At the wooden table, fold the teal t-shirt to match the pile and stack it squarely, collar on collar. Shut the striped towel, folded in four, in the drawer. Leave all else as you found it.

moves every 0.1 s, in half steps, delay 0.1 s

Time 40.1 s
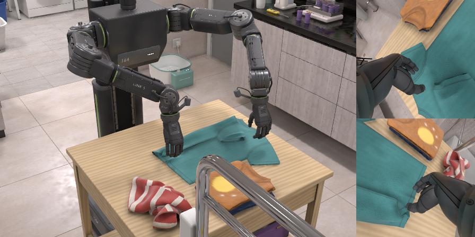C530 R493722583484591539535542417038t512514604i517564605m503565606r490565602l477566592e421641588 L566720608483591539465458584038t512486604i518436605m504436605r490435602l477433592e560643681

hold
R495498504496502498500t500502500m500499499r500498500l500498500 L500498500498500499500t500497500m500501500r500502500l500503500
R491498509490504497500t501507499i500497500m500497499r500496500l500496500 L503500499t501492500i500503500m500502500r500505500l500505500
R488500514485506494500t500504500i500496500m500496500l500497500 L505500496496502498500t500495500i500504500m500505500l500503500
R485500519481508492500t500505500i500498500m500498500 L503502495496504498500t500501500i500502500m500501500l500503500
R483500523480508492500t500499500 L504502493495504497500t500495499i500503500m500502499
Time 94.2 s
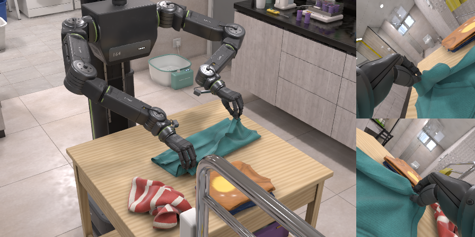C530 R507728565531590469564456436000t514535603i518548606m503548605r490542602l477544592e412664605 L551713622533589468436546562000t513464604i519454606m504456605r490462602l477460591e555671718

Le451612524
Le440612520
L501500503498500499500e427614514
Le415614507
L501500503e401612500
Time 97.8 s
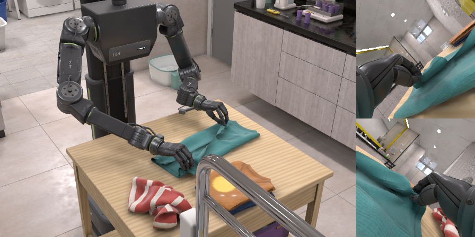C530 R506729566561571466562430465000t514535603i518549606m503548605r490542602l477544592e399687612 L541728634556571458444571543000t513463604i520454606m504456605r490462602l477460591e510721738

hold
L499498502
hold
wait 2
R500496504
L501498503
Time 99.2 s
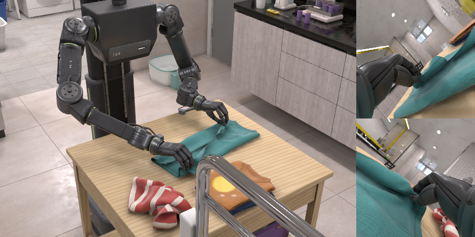C530 R506729566562571466562429465001t514535603i518549606m503548605r490544602l477545592e399687612 L541728634557571458444571543000t512464604i518453606m504456605r490460602l477458592e510721739

Rt499491501m500503500r500507500l499507500 Lt500510501i499495499m500493500l500490500
Rt499492501i500503500l500505500 Lt500509501i500495500r500493500l501494500
Ri500502500m500502500r500503500l500504500 Lm500497500r500494500l500495500
R499496502t500497500i500503500m500503500r500504500l501504500 Lt500503500i500497500m500497500r500494500l500495500
Li500498500
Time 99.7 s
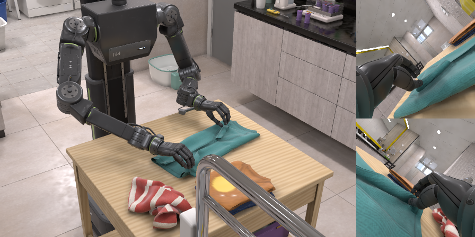C530 R506729566562571466562429466014t512526605i518552605m503552605r490552602l477554592e399687612 L541728634557571458444571543014t512474604i518447605m504448605r490448602l477447592e510721739

hold
Rt500498500i500502500m500502500r500502500l500502500 Lt500503500i500497500m500497500r500497500l500497500
R498496504t500497500i500503500m500503500r500503500l500503500 L499498502t500503500l500497500
Rr500502500 Lt500503500i500497500m500497500r500497500l500497500
R499494502t500496500i500504500m500504500r500504500l500504500 L499496502t500504500i500496500m500496500r500496500l500496500
R499494502t500498500i500502500m500502500r500502500l500502500 Lm500497500r500497500l500497500
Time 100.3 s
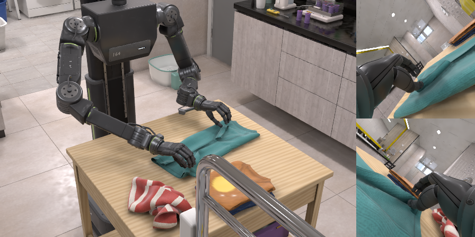C530 R506729566562571466562429466023t512522604i518557606m503557605r490557602l477559592e399687612 L541728634557571458444571543023t512478604i518443605m504443605r490442602l477441592e510721739

R499494502t500495500i500505500m500505500r500505500l500505500 L496496503t500505500i500495500m500495500r500495500l500495500
R499494502t500498500i500502500m500502500r500502500l500502500 L496494503i500497500m500497500r500498500l500497500
R499494502t500494500i500506500m500506500r500506500l500506500 L493494505t500506500i500495500m500495500r500495500l500495500
R497492501t500498500i500502500m500502500r500502500l500502500 L489492508t500503500i500498500m500498500r500498500l500498500
Rt500496500i500504500m500504500r500504500l500504500 L483490516501500503500t500503500i500497500m500497500r500497500l500497500
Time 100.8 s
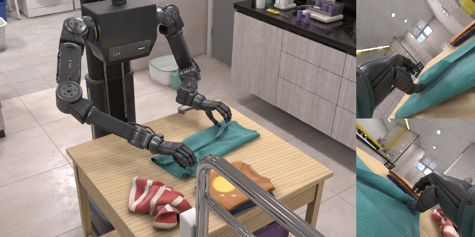C530 R506728566562571466562429465034t512516604i518563606m503563605r489564602l477565592e399686611 L540727635557571458444571543036t512485604i518436605m503436605r490436602l477434592e510721739

R498492504 L475486521
R498494504 L474484525503500504500e495500513
R498494504501500503500 L474482525503500504500e496500512
R499494502 L479478523504500505500e493502510
R499494502503500504500 L483474520503500506500e484506505
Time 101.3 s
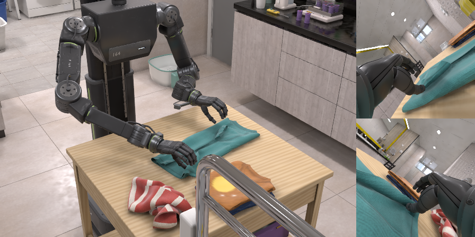C530 R506727566561571466562430465039t512514604i518566606m503566605r489566602l477568592e398685611 L536724638555572458442569544040t512486604i518434605m503434605r490434602l477432592e508722741

R498494504503500504500 L486470518505500507500e479508500
R498494504503500504500 L490468515505498507500e478508495
R498494504 L492468511505500507500e477506492
R498496504501500503500 L493470510506500505500e476506490
R499494502501500503500 L494474508504500505500e477506488
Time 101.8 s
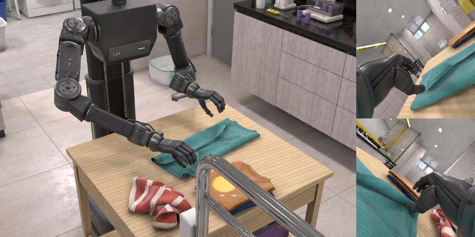C530 R506726566560573467564432464040t512514604i518566606m503566605r489566602l477568592e398683610 L533719641551577461439564546040t512486604i518434605m503434605r490434602l477432592e505723742

R499496502501500503500 L496476507504500505500e477508488
hold
hold
hold
hold
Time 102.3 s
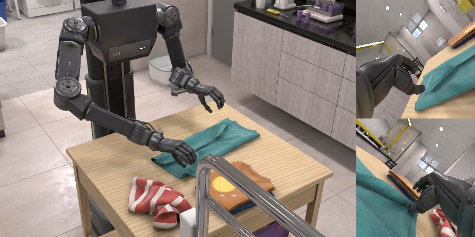C530 R506726566559574467565433464040t512514604i518566606m503566605r489566602l477568592e398681609 L533716642549579463437562548040t512486604i518434605m503434605r490434602l477432592e501724740

hold
R496494503501500503500 L504494505501500503500e497500496
R495492502 L509488505502504505500e497500496
R492488503503500504500 L516482508505506507500e499500493
R489484503503500506500 L519478510509508509500e505500491
R488482505504500509500 L523474512510510512500e505500487
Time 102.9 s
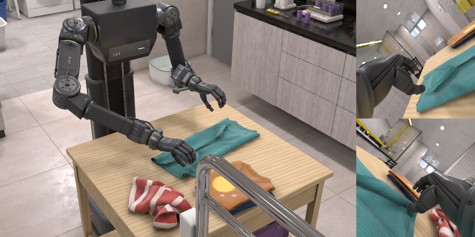C530 R505725567558575468566434463040t512514604i518566606m503566605r489566602l477568592e398680608 L534714643546581464436559550040t512487604i518434605m503434605r490434602l477432592e500724740

R486478506505500512500 L527470512511512513500e504500480
R485476510509500514500 L531466514512514515500e505498473
R483472511511500517500t501498500i500501500m500501500r500501500l500501500 L535464516514514516500e511496465
R481470515513502523500 L536460517517516516500e515494458
R477466517514504525500t500499500 L535458514515516515500e444504409
